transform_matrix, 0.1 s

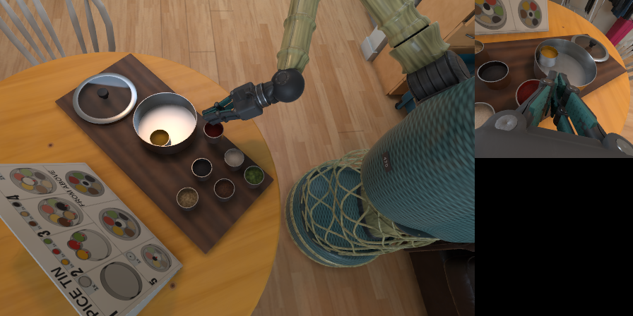R 722 -112 876, 82 12 -56, 14 -99 0, 2. Base. Camera 716 297 1551, -9 -38 -92, -99 -1 10
matrix: 0.555 0.143 0.819 0.722 0.082 -0.990 0.116 -0.112 0.828 0.003 -0.561 0.876; gripper: 0.002
base: 0.000 0.000 0.000

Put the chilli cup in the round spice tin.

matrix: 0.556 0.120 0.822 0.742 0.069 -0.993 0.098 -0.114 0.828 0.002 -0.560 0.914; gripper: 0.000
